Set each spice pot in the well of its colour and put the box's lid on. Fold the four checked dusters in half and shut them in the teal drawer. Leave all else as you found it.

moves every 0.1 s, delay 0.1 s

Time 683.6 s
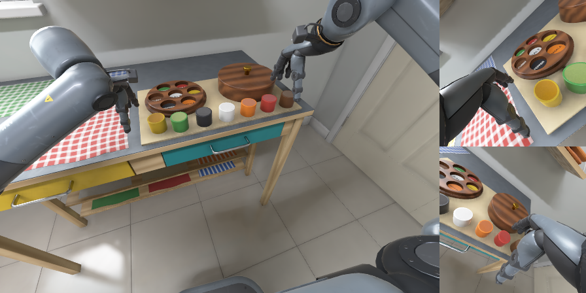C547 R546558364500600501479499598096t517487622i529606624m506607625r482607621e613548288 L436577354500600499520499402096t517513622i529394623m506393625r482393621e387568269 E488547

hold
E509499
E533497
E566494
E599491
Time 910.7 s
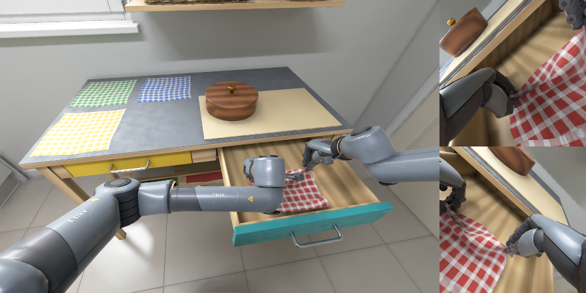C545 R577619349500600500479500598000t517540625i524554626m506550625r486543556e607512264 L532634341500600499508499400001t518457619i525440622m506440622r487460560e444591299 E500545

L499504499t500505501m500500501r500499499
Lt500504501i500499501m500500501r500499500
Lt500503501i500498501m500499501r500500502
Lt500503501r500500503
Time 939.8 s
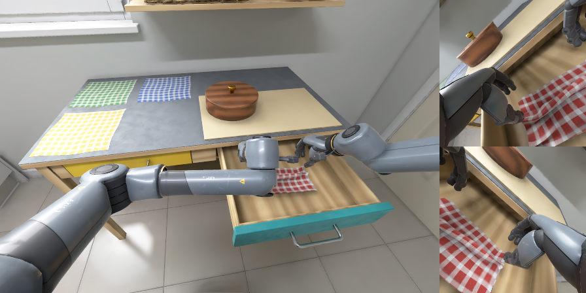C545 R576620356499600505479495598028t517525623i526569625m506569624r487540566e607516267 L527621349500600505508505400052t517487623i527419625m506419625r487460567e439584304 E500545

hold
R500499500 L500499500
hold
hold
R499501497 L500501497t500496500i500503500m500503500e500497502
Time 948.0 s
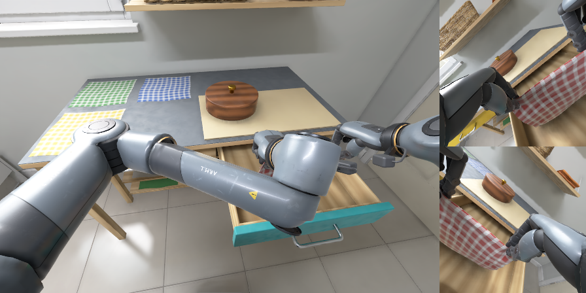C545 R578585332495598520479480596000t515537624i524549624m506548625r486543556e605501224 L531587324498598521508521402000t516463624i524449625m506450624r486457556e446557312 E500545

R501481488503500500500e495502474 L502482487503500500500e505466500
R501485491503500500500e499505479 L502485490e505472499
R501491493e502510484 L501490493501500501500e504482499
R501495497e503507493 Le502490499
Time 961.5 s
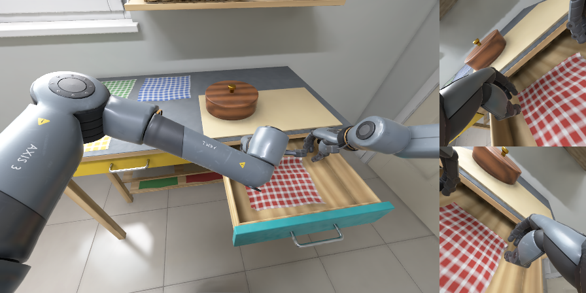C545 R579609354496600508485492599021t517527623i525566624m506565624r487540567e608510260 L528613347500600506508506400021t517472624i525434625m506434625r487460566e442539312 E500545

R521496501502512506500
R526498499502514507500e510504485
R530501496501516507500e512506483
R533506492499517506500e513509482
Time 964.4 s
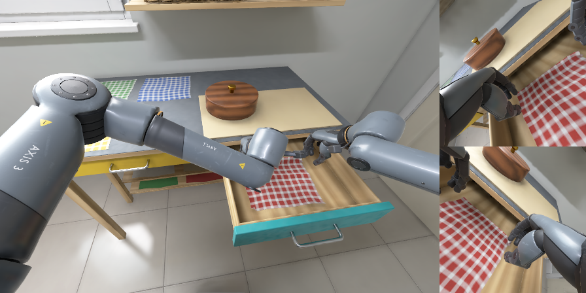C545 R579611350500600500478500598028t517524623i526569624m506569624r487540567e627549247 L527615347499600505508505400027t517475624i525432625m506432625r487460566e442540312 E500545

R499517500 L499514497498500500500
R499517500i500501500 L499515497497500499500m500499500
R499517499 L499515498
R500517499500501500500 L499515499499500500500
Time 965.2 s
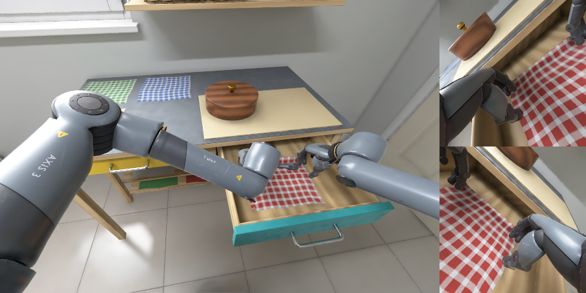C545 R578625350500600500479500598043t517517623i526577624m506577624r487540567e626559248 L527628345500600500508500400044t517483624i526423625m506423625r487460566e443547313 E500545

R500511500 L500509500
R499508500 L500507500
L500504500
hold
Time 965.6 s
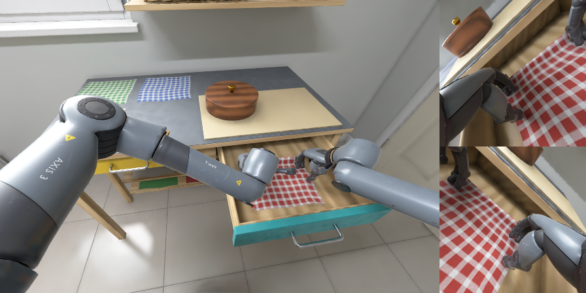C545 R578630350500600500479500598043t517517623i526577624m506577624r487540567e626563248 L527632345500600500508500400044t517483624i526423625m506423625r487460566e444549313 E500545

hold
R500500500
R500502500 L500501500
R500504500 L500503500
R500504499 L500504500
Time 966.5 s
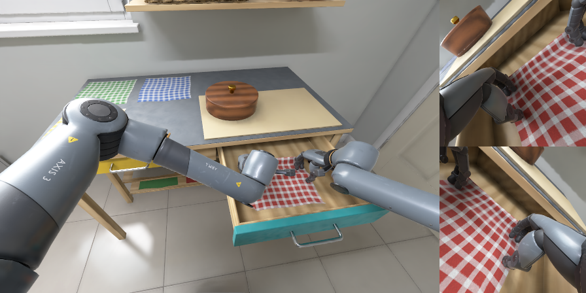C545 R579632351500600501479499598043t517517623i526577624m506576624r487540567e626564249 L527633345500600500508500400044t516483624i526423624m506423625r487460566e445550313 E500545

Rm500501501 Lt501500500
hold
R500506499 Lm500499500
Li500500501
hold
Rt501503500i500498500m500498501 L500504500t501497500i500502500m500502500
Rt500505499i500495500m500495500 L500504500499500500500t500495500i499505500m500505500
R500505499t500505500 L500505500i499505500
Rt500505500i500496500m500495500 L499505501499500500500t500495500i500505500m500505500
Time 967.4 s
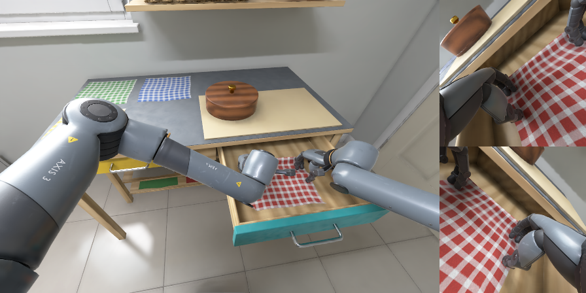C545 R579632351500600501479499598040t516518624i526575624m506575624r487540567e626564249 L527633345500600500508500400041t516482624i526425625m506425624r487460566e445550313 E500545

R501505500499500500500t501504500i500496500m500496500 L499505500t500496500i499506500m500504500
Rt501505500i500496500m500496500 Lt500496500m500504500
R501505500499500500500t501505500i500496500m500496500 Lt500496500i499506500m500504500
Rt500505500i500496500m500496500 Lt501495500i499506500m500504500
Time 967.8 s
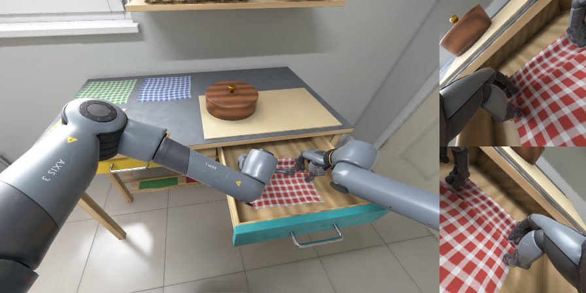C545 R579632351500600500479500598032t516521624i526570624m506569624r487540567e626564249 L527633345501600499508499400032t516478624i526430625m506430624r487460566e444550313 E500545

Rt500506499i500496500m500496500 Lt501495500i499506500m500504501
Ri500496500m500496500 Lt501495500i499506500m500504501
Rt500505500i500496500m500496500 Lt500495500i499507500m500505500
R500506499499500500500i500496500m500496500 Lt500495500i499507500m500505500
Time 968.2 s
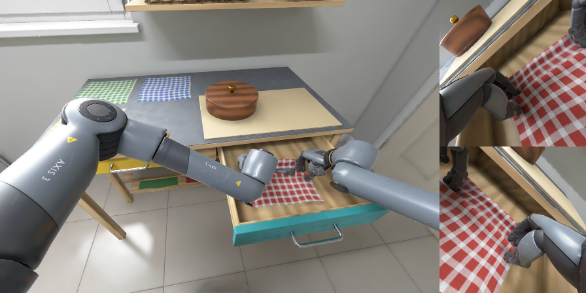C545 R579632350500600500479500598022t517526623i525566624m506564624r487540567e626564249 L527633345501600500508500400022t517474624i525436625m506435625r487460566e444550313 E500545

Rt500503500i500496500m500496500 Lt500495500i499507500m500505500
R501506499t500505500i500495500m500496500 L500505499t500495500i499507499m500505500
Rt501505500i500495500m500496500 Lt500494500i499508499m500505500
R501505499t501505500i500495500m500496500 Lt500494500i499507499m500505500
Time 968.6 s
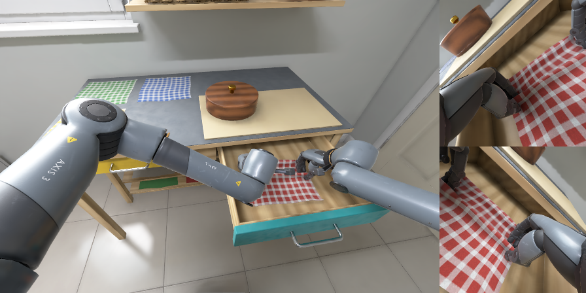C545 R578632351500600500479500598015t516529624i525562625m506559624r487540567e626564249 L527633345501600500508500400009t517468624i524444625m506442625r487460566e444550313 E500545

Rt501506500i500495500m500496500 Lt500494500i499506499m500505500
Rt500506500i500495500m500496500 Lt500493499m500505500
Rt500506500i499495500m500495500 Lt501497499m500506500
R501506500t500501499i499494500m500495500 L499506500m500506500
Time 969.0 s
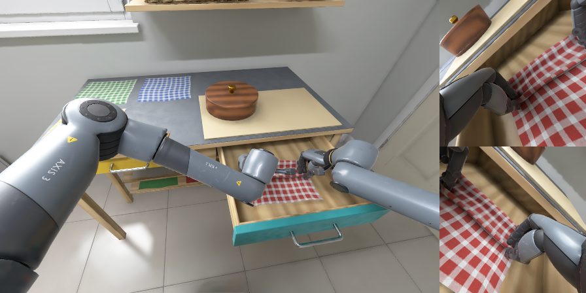C545 R578632350500600500479500598007t517533624i524556625m506556625r487540567e626564249 L527633345501600499508499400001t516465625i524449625m506447625r487460566e445550313 E500545

Ri499493499m500499499 Lt502484496i499507498m500505497r500500499
Rt500506499i500495499m500498499 Lt503472490i499513495m500509494r500500497
Rt501519495i499493497m500494497r500500499 Lt505462483i499518492m500513491
Rt503530489i499489494m500488494r500500497 Lm500515491r500500497
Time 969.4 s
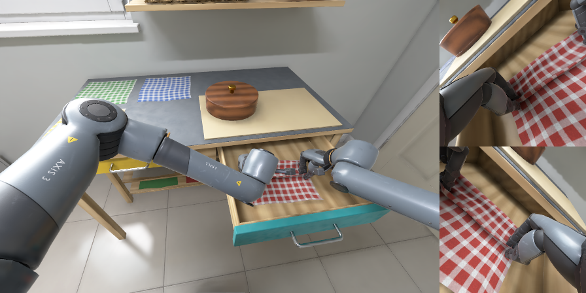C545 R579632351500600500479500598004t517532624i524551625m506554625r487540567e626564249 L527633345501600499508499400000t516465625i524450625m506450625r487460565e445550313 E500545

Rt505536483i499485492m500484491 Li498519491r500500497
Rr500500497
Rr500500497 Lr500500497
R501505500r500500497 L498504500
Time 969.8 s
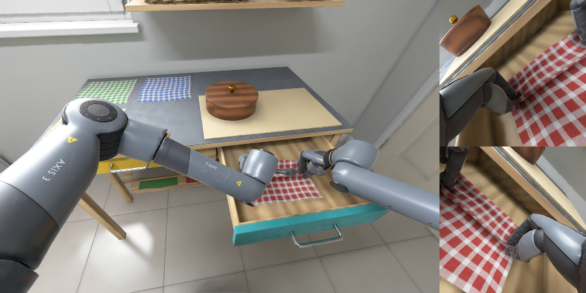C545 R578632350500600499479501598000t517538623i524552625m506551624r487540563e626564249 L528633345501600499508499400000t516464624i524449625m506450624r487460561e445550313 E500545

R501502499t504532485r500500497 L498502499r500499497
R501499497r500500497 L499498498
R502495496 L499494497r500499498
R502490496r500501498 L499491495500500501500r500499498
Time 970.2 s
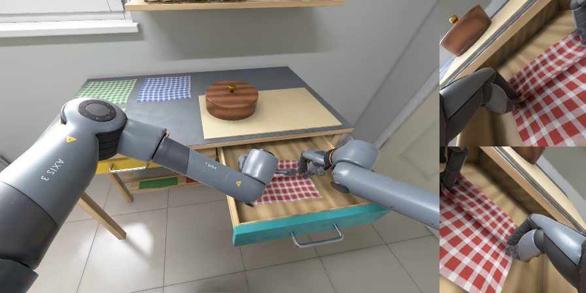C545 R578631349500600499479501598000t517538623i524552625m506551624r487540560e626563248 L527633344501600499508499400000t516463624i524449625m506450624r487459558e444550313 E500545

R502488495 L500489493
R503489493r500501499 L500489492r500499499
R503491491501500501500r500501499 L500492490501500500500
R503493489r500501499 L501494489502500500500
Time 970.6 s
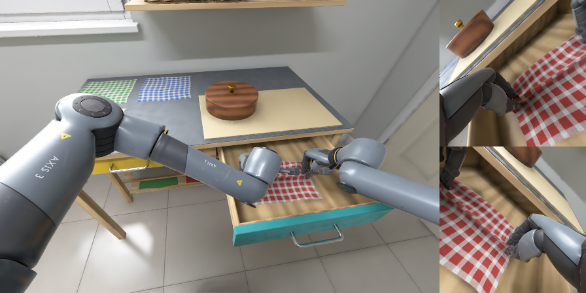C545 R579627347500600499479501598000t517539623i524553625m506551624r487541558e627558246 L527628341500600499508499400000t516463624i524449625m506451624r486458556e443548313 E500545

R503494488501500500500r500501499 L501495487
R503494489502500500500r500501499 L501495487501500501500
R503495488 L501496487501500501500e504494500
R504495488501500500500 L502496487501500500500
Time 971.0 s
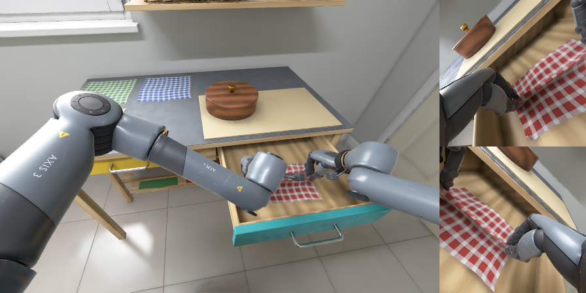C545 R579624342499600502479498598000t517539623i524553625m506551624r486542557e627550242 L528626336500600501508501400000t516463624i524449625m506451624r486457556e444547313 E500545

R504495488501500500500 L501496487501500500500
R504495489501500500500 L501496487501500500500
R504495490502501500500 L501496488501500501500
R502496490501500500500 L501497490
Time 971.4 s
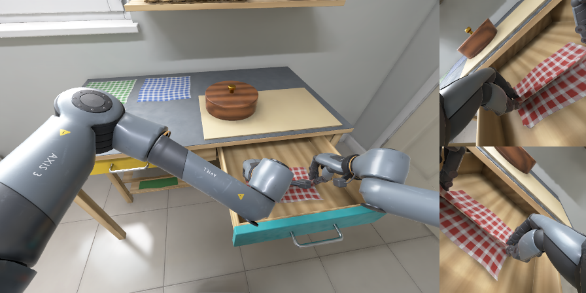C545 R581622337499600503479497598000t517539623i524553625m506551624r486543556e626538239 L529624331500600503507503400000t516463624i524449625m506451624r486457556e445546313 E500545

R501498492 L500498492501500500500
R501498495 L500499495
L500500497
hold
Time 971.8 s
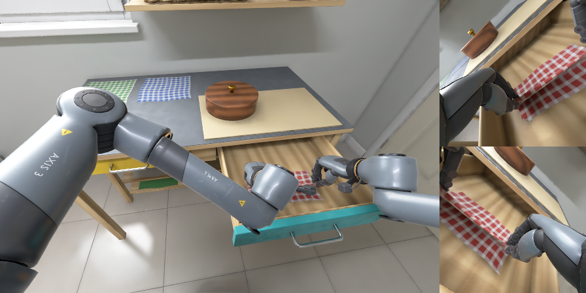C545 R581621334499600504479496598000t517539623i524553625m506551624r486543556e622526241 L529623327499600505508505400000t516463624i524449625m506451624r486457556e446545313 E500545

L499500500
hold
R501498500 L499499500
R501494500 L499494500
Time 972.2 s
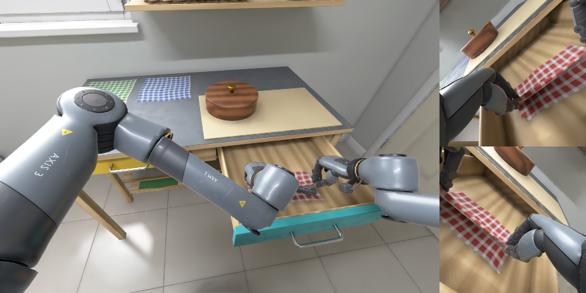C545 R581621334498600504479496598000t517539623i524553625m506551624r486543556e622525241 L529623327499600505508505400000t516463624i524449625m506451624r486457556e446545313 E500545

R501488500 L500488500
R501483501 L500484500
R501479501 L499481500e497488499
R501477501 L500478500e496485499
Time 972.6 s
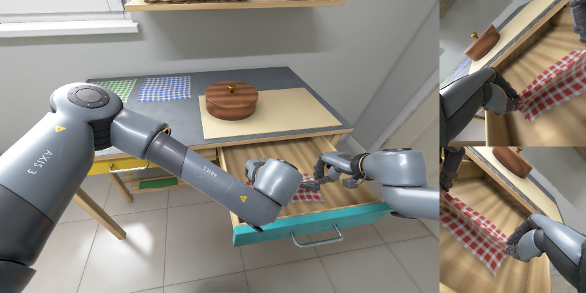C545 R581616334498600504479496598000t517539623i524553625m506551624r486543556e619518242 L530617327499600505508505400000t516463624i524449625m506451624r486457556e445543313 E500545

R500477502 L500477500
R500478505 L499478503
R499479509501500500500 L499480508
R499483514502500500500 L498484513501500500500
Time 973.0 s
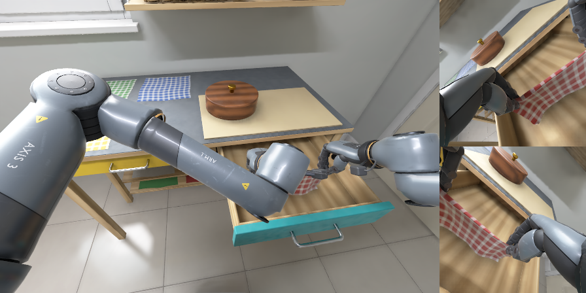C545 R580606335498600504478495598000t517539623i524553625m506551624r486543556e611507241 L530607328499600505508505400000t516463624i524449625m506451624r486457556e444538312 E500545

R499487518502500500500 L498487517502500501500
R498489520502500501500 L497490519502500501500
R498491521502500501500 L496491520502500500500
R498492521502501500500 L496492521503500500500e496494499
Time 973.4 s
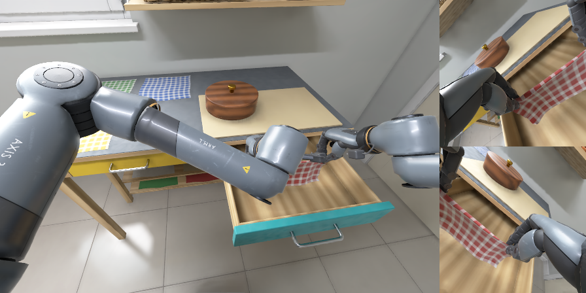C545 R579600343497600507478493597000t517539623i524553625m506551624r486543556e608503245 L529602336499600507508507401000t516463624i524449625m506451624r486457556e442535312 E500545

R498493522503501500500 L497494521503500500500e498495499
R498495523503500500500 L497496522503500500500e497497499
R499498522503500501500 L496498522503500500500
R498499522504500501500 L496500522503500500500
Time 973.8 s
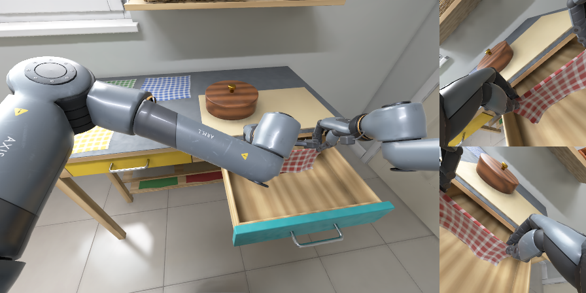C545 R578598352497599510479490597000t517539623i524553625m506551624r486543556e606504251 L528599345499599511508511401000t516463624i524449625m506451624r486457556e441533311 E500545

R498500522504500500500 L496501522503500500500
R499501520503500500500 L497502520503500500500
R499501518503500500500 L497502517
R500500514 L497502513502500500500
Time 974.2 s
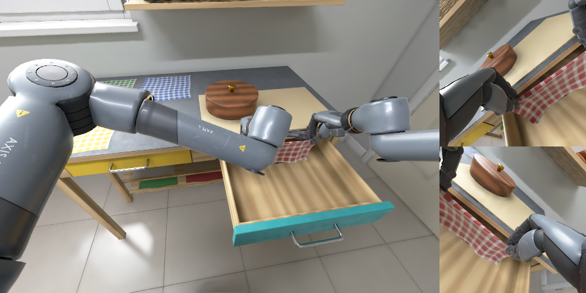C545 R577598361496599514478485597000t517539623i524553625m506551624r486543556e608508257 L526600354499599515508515401000t516463624i524449625m506451624r486457556e440534311 E500545

R501499509502501501500 L498501509
R500499504
hold
hold
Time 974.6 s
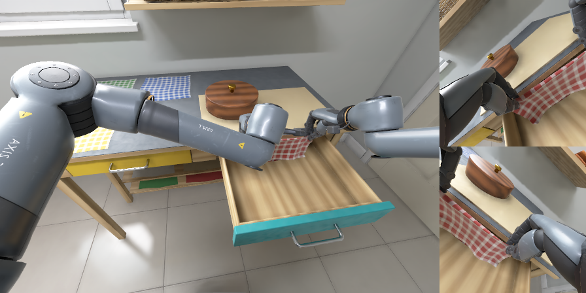C545 R576598365495599516479483596000t517539623i524553625m506551624r486543556e608511259 L526600357498599516508516402000t516463624i524449625m506451624r486457556e440535312 E500545

hold
hold
hold
hold
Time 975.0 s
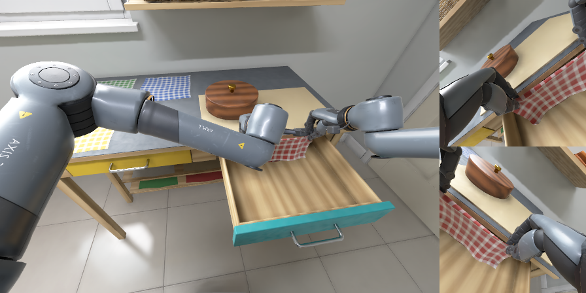C545 R576598365495599516479483596000t517539623i524553625m506551624r486543556e609511259 L526600357499599516508516402000t516463624i524449625m506451624r486457556e440535312 E500545

hold
hold
hold
hold
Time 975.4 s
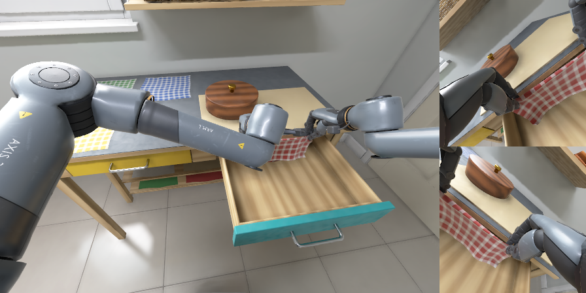C545 R576598365495599516479483596000t517539623i524553625m506551624r486543556e609511259 L526600357499599516508516402000t516463624i524449625m506451624r486457556e440535312 E500545

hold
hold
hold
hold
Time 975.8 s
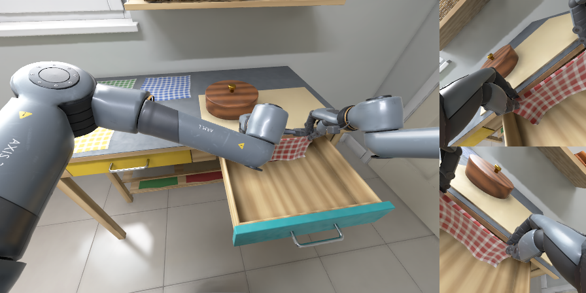C545 R576598365495599516479483596000t517539623i524553625m506551624r486543556e609511259 L526600357499599516508516402000t516463624i524449625m506451624r486457556e440535312 E500545

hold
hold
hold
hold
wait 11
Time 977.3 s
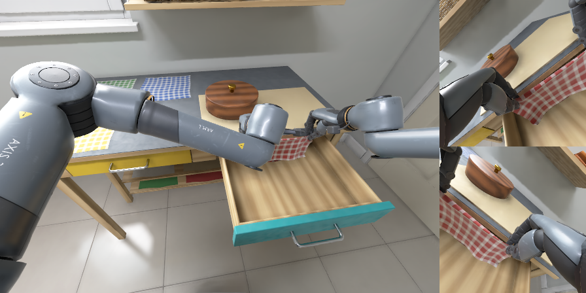C545 R576598365495599516479483596000t517539623i524553625m506551624r486543556e609511259 L526600357499599516508516402000t516463624i524449625m506451624r486457556e440535312 E500545

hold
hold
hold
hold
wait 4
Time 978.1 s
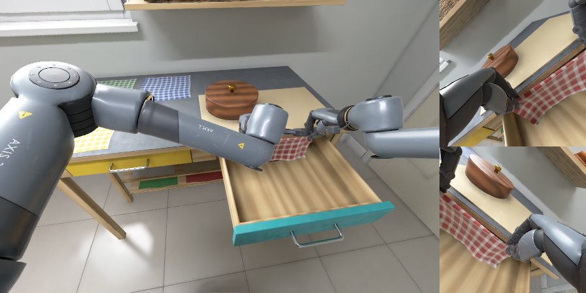C545 R576598365495599516479483596000t517539623i524553625m506551624r486543556e609511259 L526600357499599516508516402000t516463624i524449625m506451624r486457556e440535312 E500545

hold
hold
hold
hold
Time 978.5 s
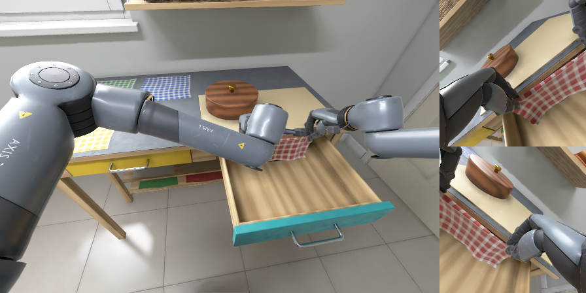C545 R576598365495599516479483596000t517539623i524553625m506551624r486543556e609511259 L526600357499599516508516402000t516463624i524449625m506451624r486457556e440535312 E500545

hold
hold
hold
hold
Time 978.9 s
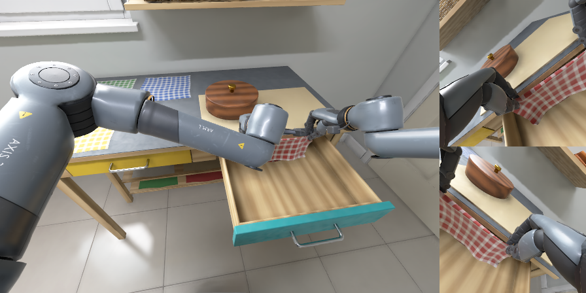C545 R576598365495599516479483596000t517539623i524553625m506551624r486543556e609511259 L526600357499599516508516402000t516463624i524449625m506451624r486457556e440535312 E500545

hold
R501500504501500499500 L499501503501500500500
R500500507 L498503507502500501500
R498501509502500500500 L498505510502500501500e501499500
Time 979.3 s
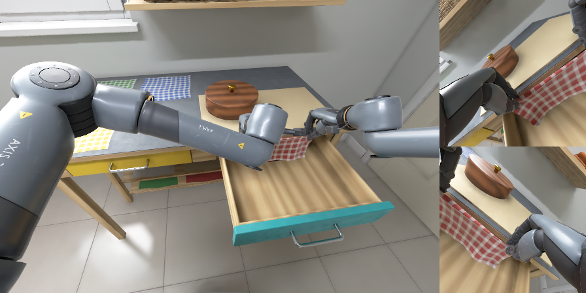C545 R576598366496598517479482596000t517539623i524553625m506551624r486543556e609512260 L526600359498598517508517402000t516463624i524449625m506451624r486457556e440535312 E500545

R498501509503500500500 L498506510502500500500
R501503501 L500506501
R502505491 L502507490
R502505486500500499500 L502507485
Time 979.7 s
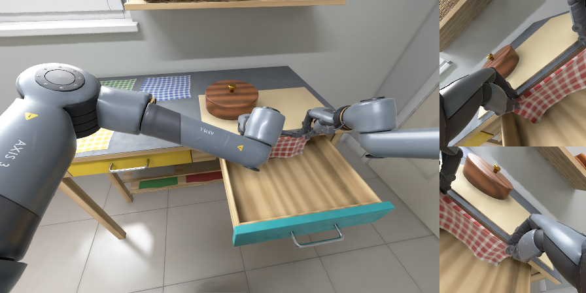C545 R576600367496598519479480596000t517539623i524553625m506551624r486543556e610515261 L526602360498598519508519402000t516463624i524449625m506451624r486457556e441536312 E500545

R503506485499500499500 L502507485499500500500
R502506486499500500500 L502507486
R502507486499500500500 L502507486499500500500
R503506486499500500500 L502506486499500500500
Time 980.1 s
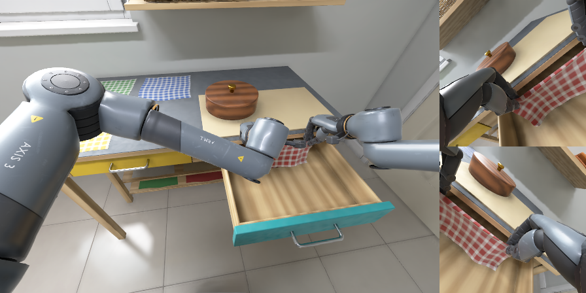C545 R577602361497598518479481596000t517539623i524553625m506551624r486543556e614517256 L527605354498598518508518402000t516463624i524449625m506451624r486457556e441537312 E500545

R502506486499500500500 L502507486
R502507487 L502508486499500500500e504499500
R502509487499500500500 L501509487e504499500
R502510488499500500500 L502509488499500500500e501505501
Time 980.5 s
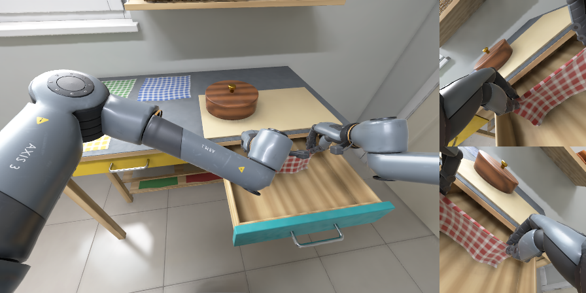C545 R578605355497598518479482596000t517539623i524553625m506551624r486543556e617520252 L528609348498599517508517402000t516463624i524449625m506451624r486457556e443538312 E500545

R502511488 L502510488e503506501
R502511489499500499500 L501511489499500500500
R501511489 L501511489
R501511489499500500500 L501511489499500500500
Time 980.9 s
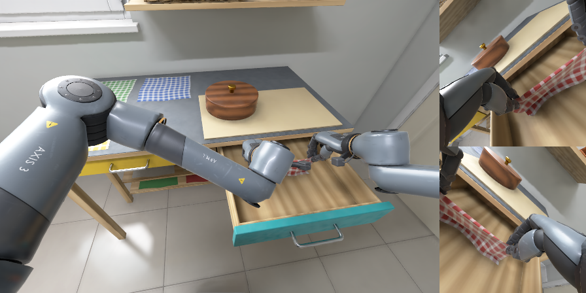C545 R578610350498599516479484596000t517539623i524553625m506551624r486543556e619523248 L528614343498599516508516402000t516463624i524449625m506451624r486457556e444541313 E500545

R502510489 L501511489
R502511489499500500500 L502511489499500500500
R502511489 L502512489
R502511489499500500500 L501512489499501500500
